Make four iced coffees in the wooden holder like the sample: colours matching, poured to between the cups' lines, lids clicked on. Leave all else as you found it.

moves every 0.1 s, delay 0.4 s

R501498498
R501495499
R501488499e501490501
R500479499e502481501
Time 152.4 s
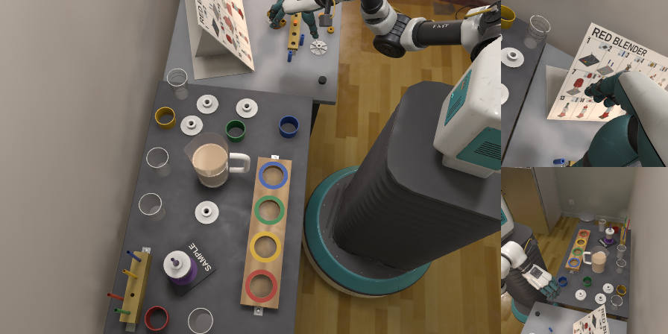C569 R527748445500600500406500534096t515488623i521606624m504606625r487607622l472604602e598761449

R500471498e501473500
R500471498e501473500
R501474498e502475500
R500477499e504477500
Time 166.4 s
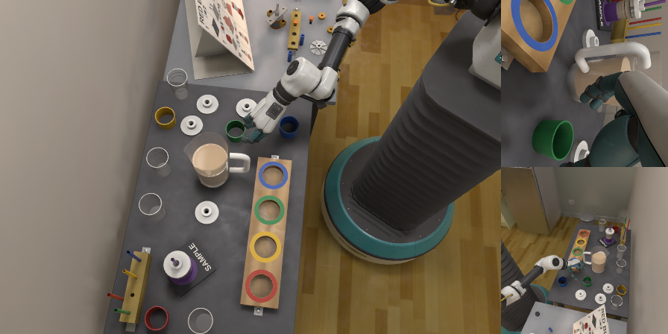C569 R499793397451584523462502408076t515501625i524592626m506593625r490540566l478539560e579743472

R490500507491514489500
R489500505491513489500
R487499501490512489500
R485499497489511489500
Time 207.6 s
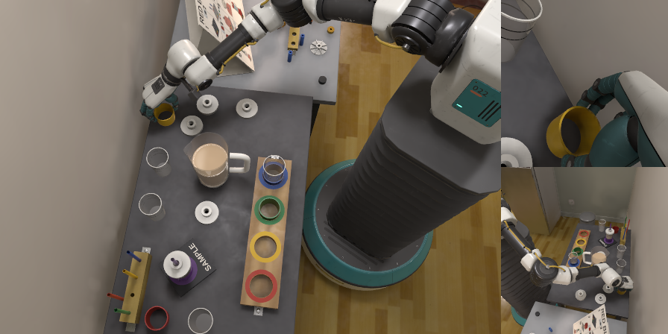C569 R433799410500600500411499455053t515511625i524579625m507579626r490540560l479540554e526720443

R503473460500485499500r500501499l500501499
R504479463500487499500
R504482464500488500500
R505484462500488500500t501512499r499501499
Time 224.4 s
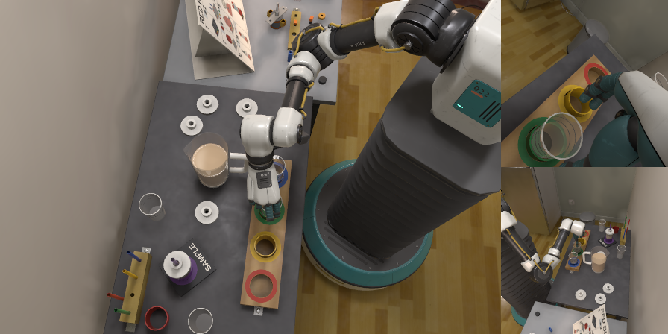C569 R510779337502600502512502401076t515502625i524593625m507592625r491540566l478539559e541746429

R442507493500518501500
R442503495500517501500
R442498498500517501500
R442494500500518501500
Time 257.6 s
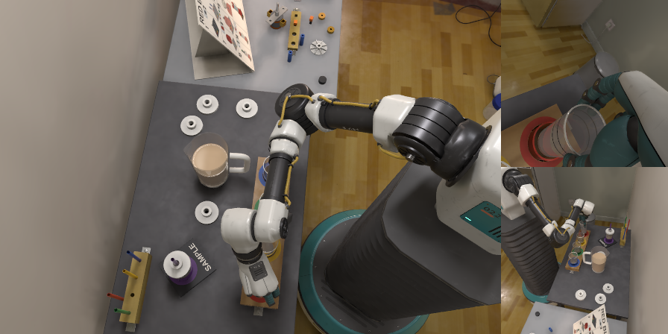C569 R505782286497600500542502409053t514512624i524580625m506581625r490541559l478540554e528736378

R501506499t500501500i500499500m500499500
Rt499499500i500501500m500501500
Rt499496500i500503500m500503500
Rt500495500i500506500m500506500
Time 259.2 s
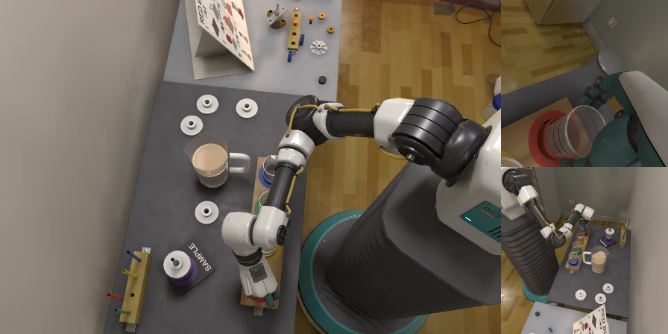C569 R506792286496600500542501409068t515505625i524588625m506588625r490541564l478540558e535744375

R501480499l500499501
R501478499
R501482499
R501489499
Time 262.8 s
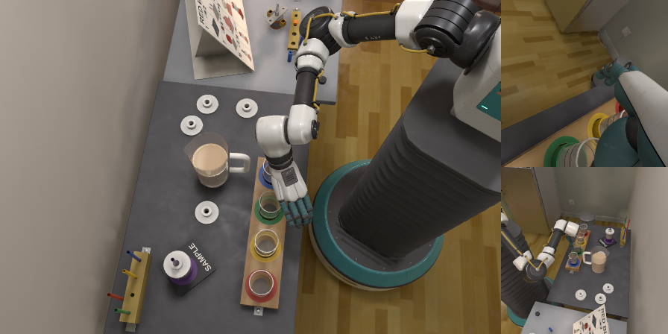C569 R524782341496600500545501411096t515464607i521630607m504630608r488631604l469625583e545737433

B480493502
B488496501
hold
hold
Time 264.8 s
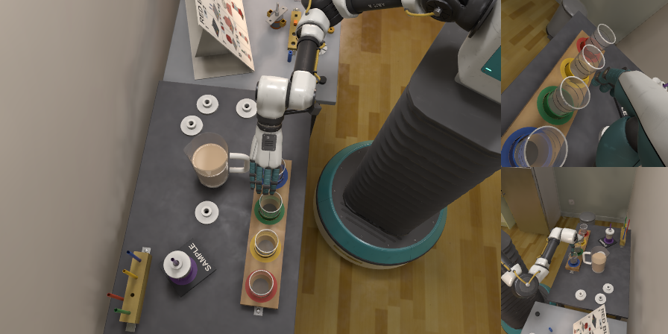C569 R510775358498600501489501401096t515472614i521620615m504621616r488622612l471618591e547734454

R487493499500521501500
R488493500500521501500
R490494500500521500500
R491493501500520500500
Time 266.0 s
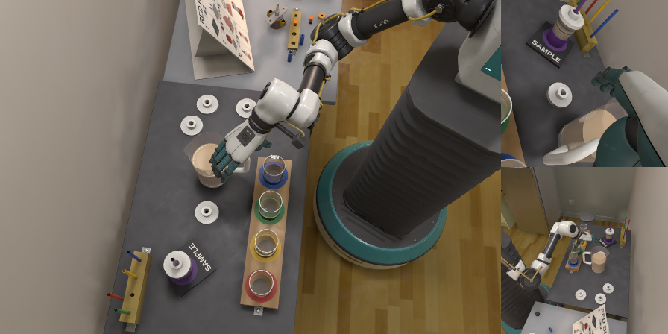C569 R494769358500600501419501442096t515472614i521621615m504621615r488622612l471618591e554748437

R491495503500521500500
R491495503500521500500
R490495503500520500500
R490497503500521501500
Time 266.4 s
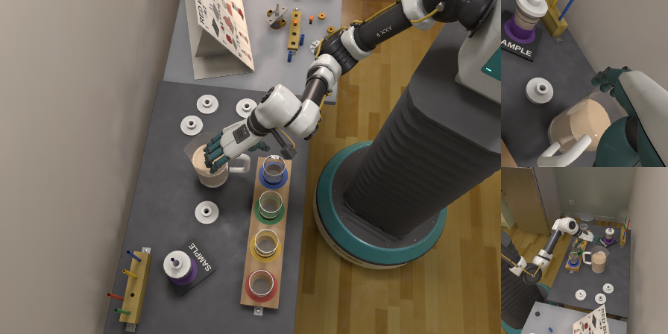C569 R490767359500600501406501466096t515472614i521621615m504621615r488622612l471618591e556752428

R489497504500521501500
R489497504500521500500
R489498504500520500500
R489499504501520500500
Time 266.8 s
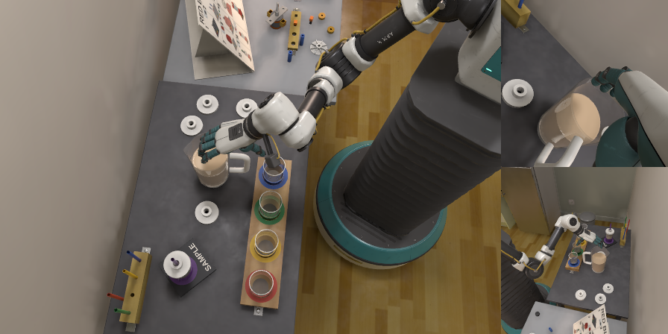C569 R486766361501600501400501494096t515472614i521621615m504621615r488622612l471618591e557753419

R489499504501521501500
R489498504500521501500
R488499504500520501500
R488500505500520500500
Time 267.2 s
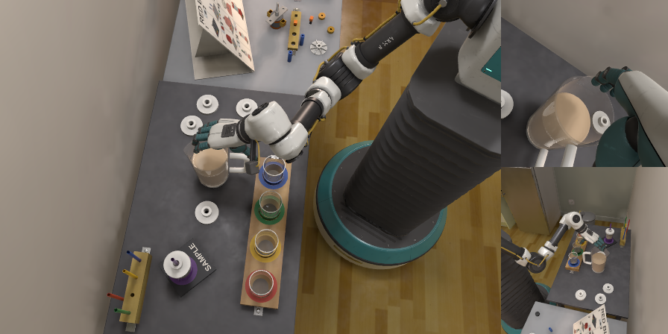C569 R482766362501600500402501522096t515472614i521621615m504621615r488622612l471618591e556752411

R488500504500521500500
R488500504500521501500
R488501503500519501500
R491501502500515500500
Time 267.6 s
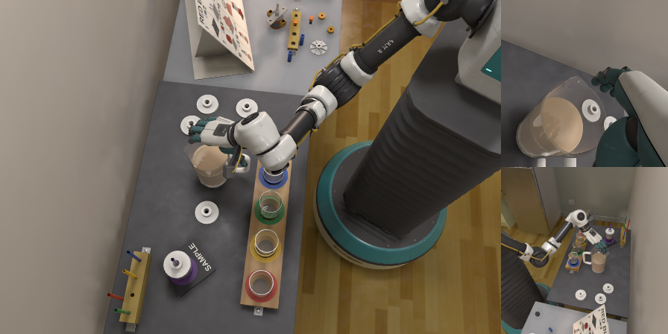C569 R477766364500600500412500548096t515472614i521621615m504621615r488622612l471618591e554749403

R494501502500511500500
hold
hold
hold
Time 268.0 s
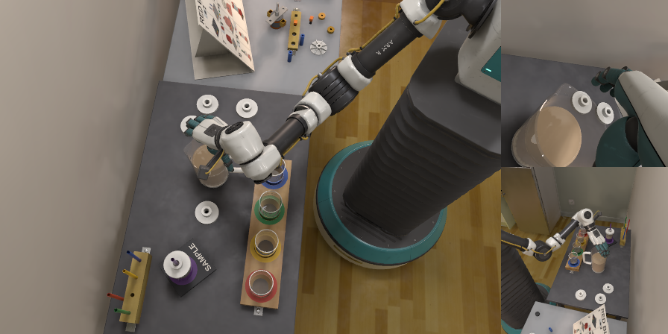C569 R471767365500600500428500570096t515472614i521621615m504621615r488622612l471618591e550745396

hold
hold
hold
R502497501
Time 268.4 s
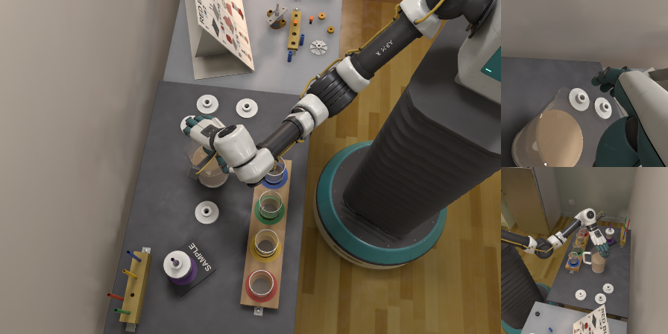C569 R470767365500600500433500575096t515472614i521621615m504621615r488622612l471618591e549742393

hold
hold
hold
R501502502500501500500
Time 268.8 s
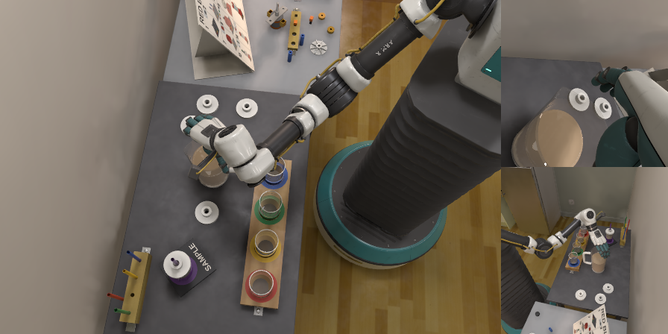C569 R470767365500600500433500575096t515472614i521621615m504621615r488622612l471618591e549742393

R501506503500502500500
R501512504
R502515503499502501500t500503502i500492505m500495504r500495504l501496504
R502516502t500512508i500486509m500489508r500489508l501490508
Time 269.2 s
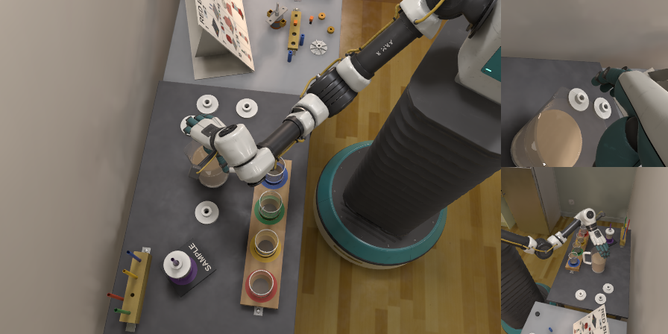C569 R470767366500600500433500575096t515472614i521621615m504621615r488622612l471618591e549742394

R502515501t500512507i500486508m500489508r500489508l500490508
R501512500t500509505i500490505m500488506r500488506l500489508
R501508500t500506503i500495502m500494503r500494503l500495504
R503507499500500499500t500506503m500495502r500494501l500496503
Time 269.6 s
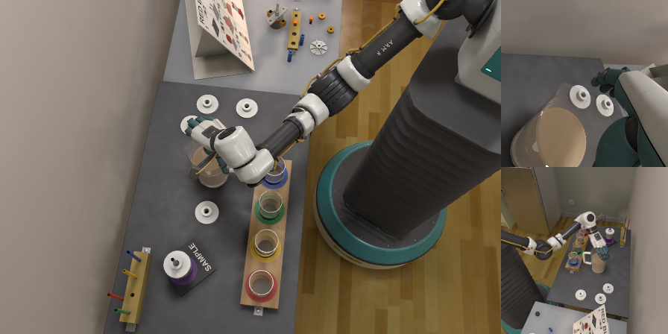C569 R470773367500600500435500576096t515474615i521618617m504619617r488620614l472617593e550743395

Rt500510504i500494503m500501500r500495501l500496503
Rt499519506i499489504m500499500
Rt499524507i499486505m500497500
Rt499520505i499487504m500497500
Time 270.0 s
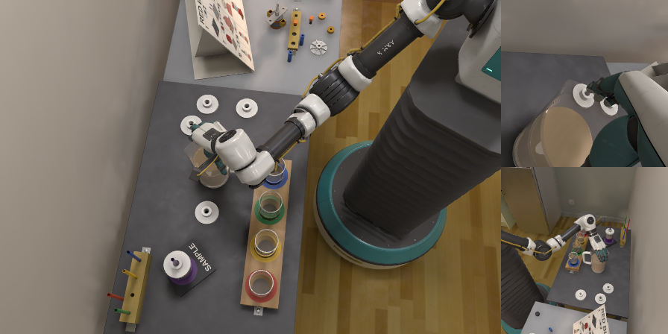C569 R470776367499600500436499576096t515479619i521611622m504607625r488607621l472605602e550744395

Rt500518505
R501504502t501518505
Ri499486505m500497501r500499500
Rt502518505
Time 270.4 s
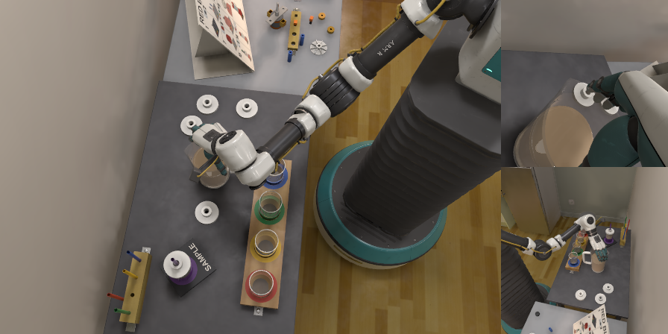C569 R470776366499600499436500577096t515481620i522611622m504605625r488603622l472602604e551744395

R501503501501499499500
R501504501501497499500t502521505i499483505r500499500
R501504501500493499500
R502504501500489500500
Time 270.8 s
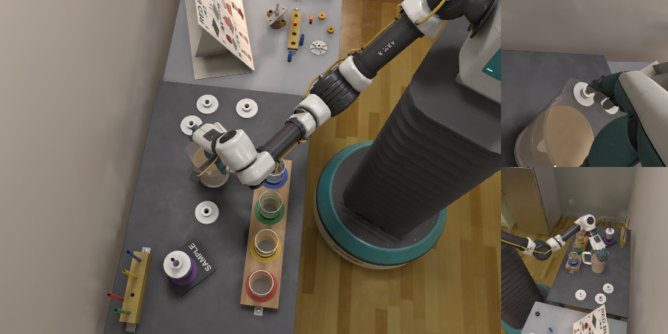C569 R470776367499600499436500577096t514483621i521611622m504605625r488603622l472601604e550744395

R502503501500484500500t500521505i500484505m500496500r500498500
R502503501501481499500i500482505m500494500r500497501
R502504502501479499500t497522505i500481506r500496501
R502504502501478500500
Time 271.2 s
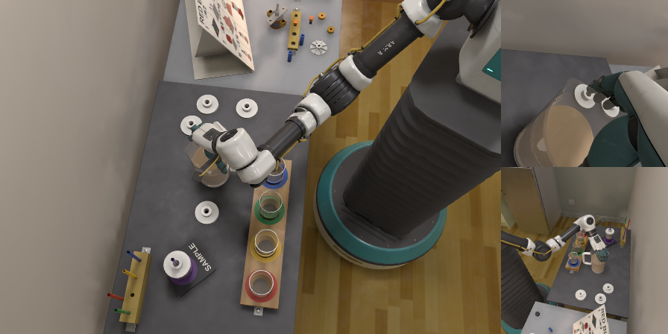C569 R470776367500600500431500573096t516484621i521610622m504606625r488602622l472601604e551745396

R502504502500478500500
R502504502500478500500t497524505i499482506m501495501r501499500
R502504502501478500500
R502504501501478499500
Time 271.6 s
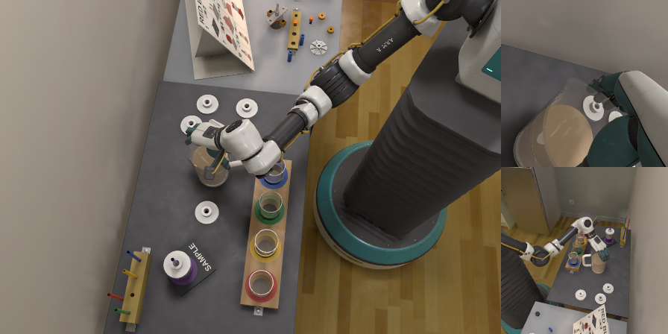C569 R470776367500600500416500554096t517483621i521611622m504605625r487602622l472601604e552748403

R502504501501478499500
R501504501500478499500
R501504502500478500500
R501504502500478500500t498523505r501498500
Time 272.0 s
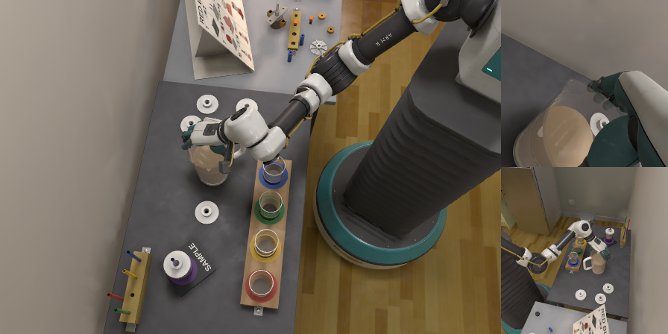C569 R470776368499600500404499528096t515483621i521612622m504605625r487602622l472601604e552750413

R501504502501478499500
R501504501501479499500
R501504501500479500500
R501504501500478500500
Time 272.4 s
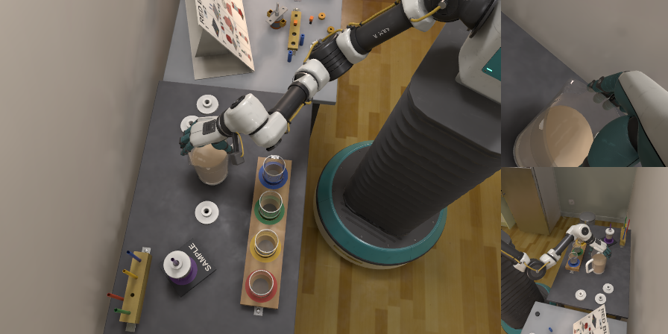C569 R470776368499600499400499504096t515483621i521612622m504605625r488602622l472601604e551749423

R500504502501478499500t499522505i499480506r500497501
R500504501501478499500
R500504501500479500500
R500504501500479500500
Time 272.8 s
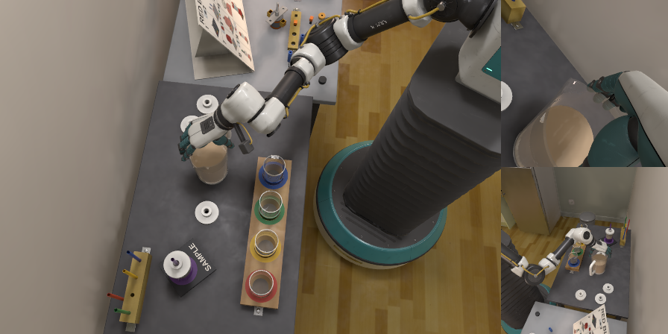C569 R470776369499600499404499473096t514483621i522612622m504605625r488602622l472601604e548745433

R500504501501479499500t499522505m500496500r501499500
R500504500501480499500
R500504500500481500500
R500504501500482500500
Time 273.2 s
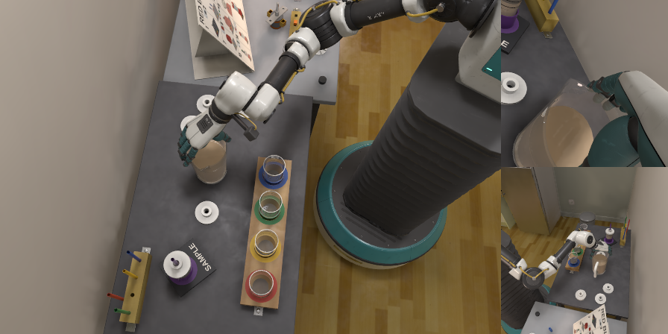C569 R469776369499600499415499447096t515482621i522612621m504604625r487601622l472601604e545739441

R500504501501482499500
R500504501501483499500
R500504500501484500500
R501504500501484500500t498521505i498479507r501498500
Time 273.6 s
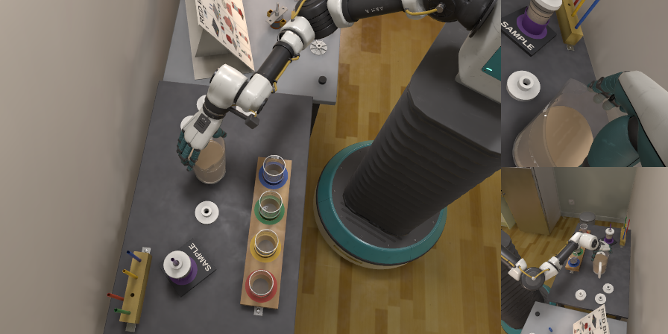C569 R469776369499600499431499427096t515482621i522612622m504604625r488601622l472601604e542734445

R501504500501484499500
R500504500500484499500
R500504500500485500500
R500504500501485500500
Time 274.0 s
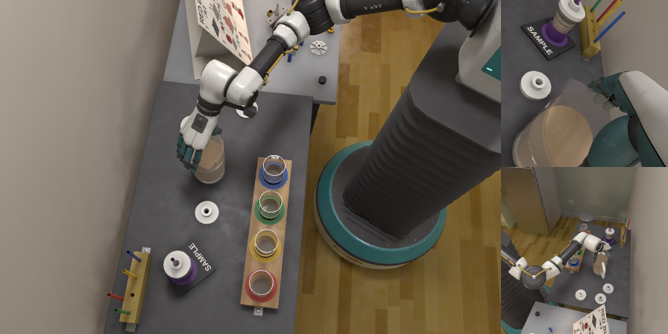C569 R468776370499600499446499416096t515482621i521612622m504604625r488601622l472601604e539730445

R500504500501485500500
R500504500500486499500
R501504500500489499500
R501504499501492500500
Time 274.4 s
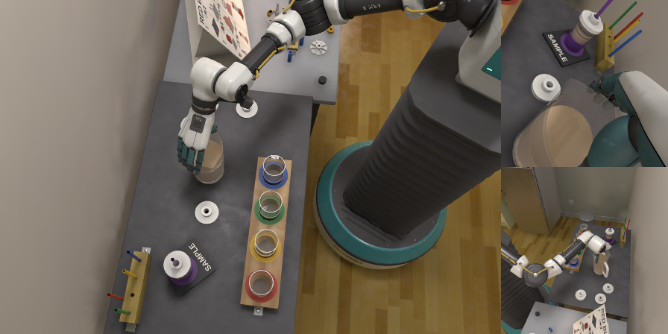C569 R468776370499600499466499406096t515482621i521610622m504604625r488601622l472601604e537729444

R501504499501495500500t498510503i500490503m501498500r500498500
Rt501500500i499500500m500500501r500499500
Rt501498499i500502499m500502500r500502500l500502498
Rt501495497i500504497m500504499l500505497
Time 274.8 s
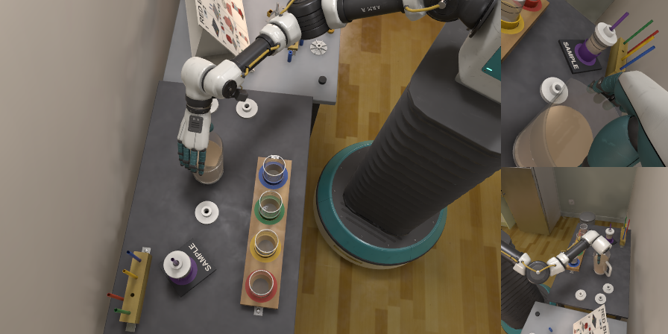C569 R467776370500600499482499402096t515482621i521610622m504604625r488601622l472601604e535728440

Rt500493496i500508495m500513493r501511496l500510493
R502501500t504488491i500511491m500512492r500515493l500513490
Rt499491491i500511489m500511493l500511491
Rt498497496i501505493m500506496r499510494
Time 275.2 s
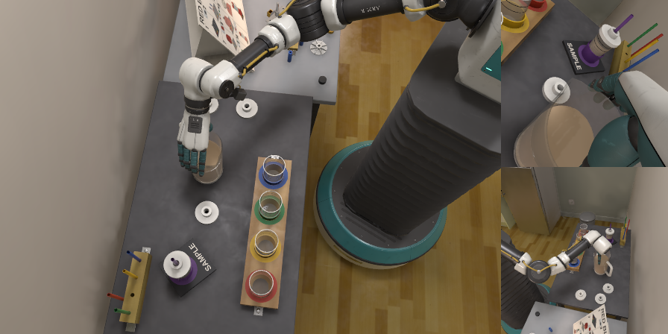C569 R467777370500600500485500401096t515480620i521614621m504606625r488603622l472602603e535728438

Rt497503501i501500499r500506496
Ri500498503l500501499
Rt500504503i500497503
hold
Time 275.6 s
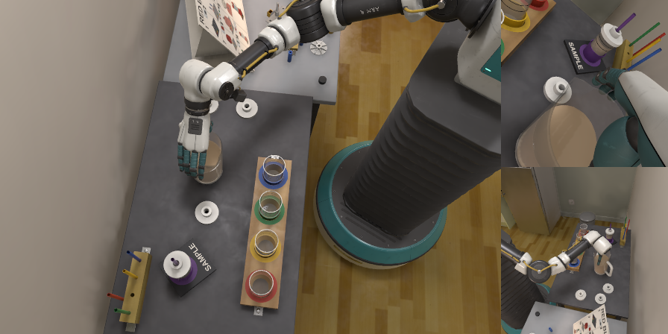C569 R467778369500600500485500401096t517468611i521623613m504619617r488617615l472616593e535729438

hold
hold
R502492500
R502485500
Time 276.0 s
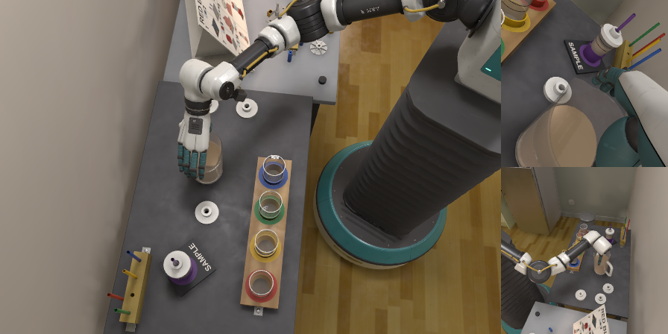C569 R467778369500600500485500401096t515473614i521621614m504621616r488622612l472618591e535729438

R501474500
R501467500499501500500
R498463500496506497500
R495465501492511493500
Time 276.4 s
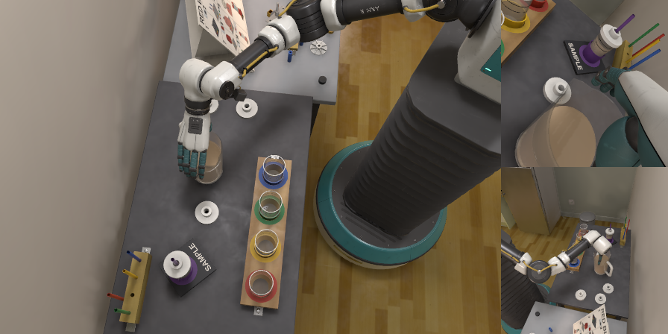C569 R467776369500600500485500401096t515473614i521621614m504621616r488622612l472618591e535728438

R490472500489515491500
R485481500488516491500
R482489499488516492500
R481493498487516493500
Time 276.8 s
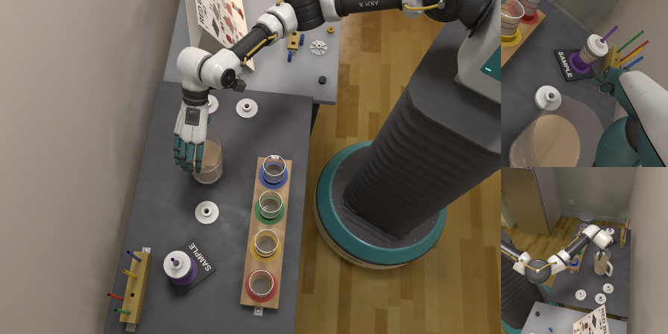C569 R467765369502600497480497402096t515473614i521621614m504621616r488622612l472618591e533723442

R482496498486516494500
R483498499486516495500
R484499500486516496500
R484499499486516497500
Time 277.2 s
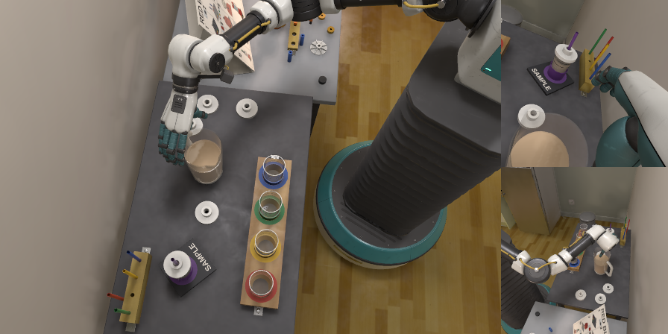C569 R461758369511597480460486410096t515473614i521621614m504621616r488622612l472618591e531717445

R485499499486516497500
R485498499486516498500
R486496499485516500500
R486493498485516501500
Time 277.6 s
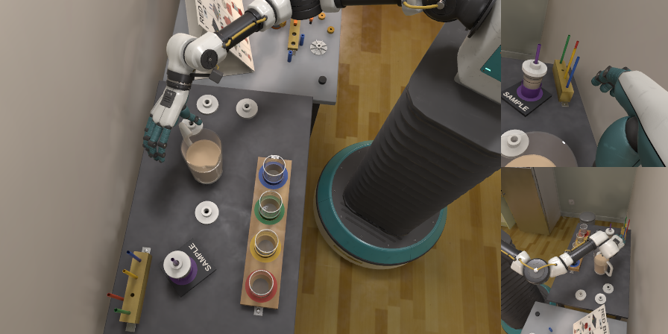C569 R454758367511591459440473425096t515473614i521621614m504621616r488622612l472618591e531717446

R487492498486516501500
R488492498487515502500
R492494498490511502500
R496495498493507502500
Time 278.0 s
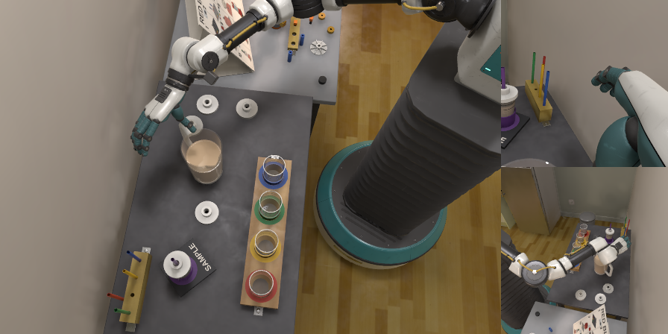C569 R447757366503580441425462446096t515473614i521621614m504621616r488622612l472618591e532718448

R499496498
hold
hold
hold
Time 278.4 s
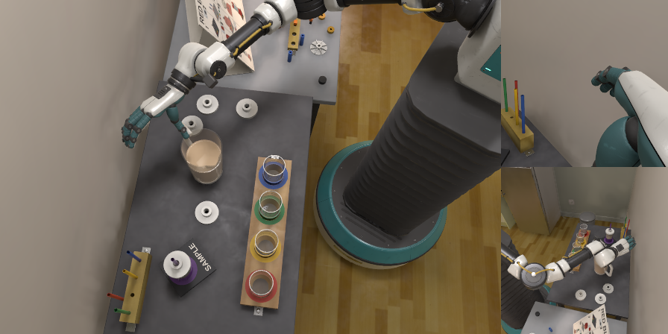C569 R441754366490570429418454466096t515473614i521621614m504621616r488622612l472618591e534720450

hold
hold
hold
R503497498
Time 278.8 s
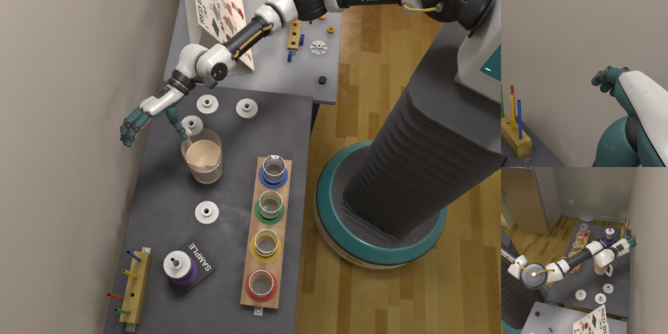C569 R441754366488569428418452468096t515473614i521621614m504621616r488622612l472618591e535721449

hold
hold
hold
Rt505502502i500502499
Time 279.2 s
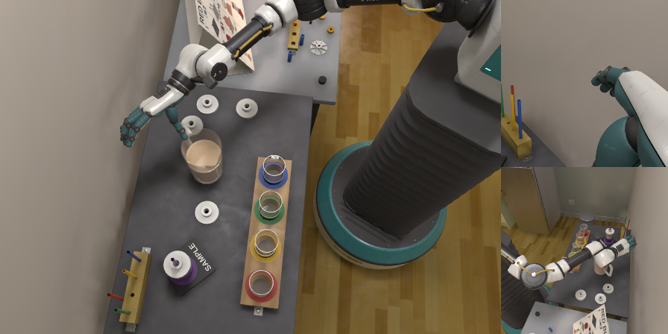C569 R441754365488569428418452468096t515473614i521621614m504621616r488622612l472618591e535721449

Rt533523506i501508496m500505499r499502500
Rt558553499i503511494m500515497r498506498l498501499
Rt561583480i505517487m501523493r496516492l494503497
Rt530596461m501526487r496518488l491503496
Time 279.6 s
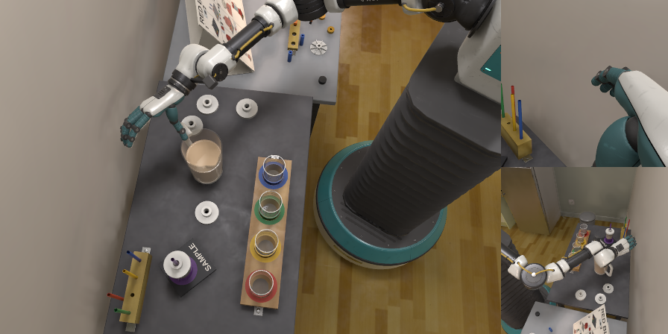C569 R441754365488569428418452468096t515473614i521621614m504621616r488622612l472618591e535721449

Rt491584457i503509492l491503496
Rt472552475i501506494r498507494l494503496
Ri500501499m500501499
Rt490505501i499484510m500490508r500497503l499500499
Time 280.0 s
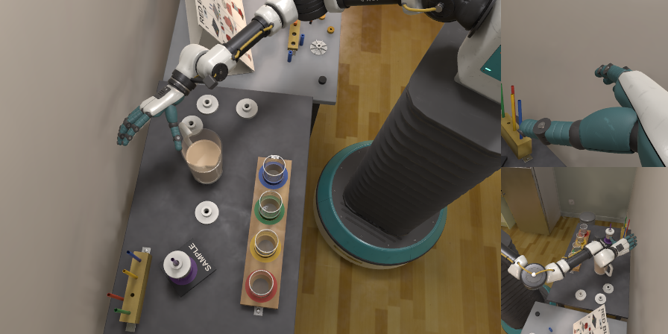C569 R441754365488569428418452468089t581534608i525635605m504641611r485634607l468619590e535721449

Rt501497503i497458514m500466517r502479513l501491507
Rt501497504i497449506m500447512r503454514l505471514
Rt506495502i498458496m500447502r503444504l507456508
Rt504497501i499478494m500464492r502458494l505461499
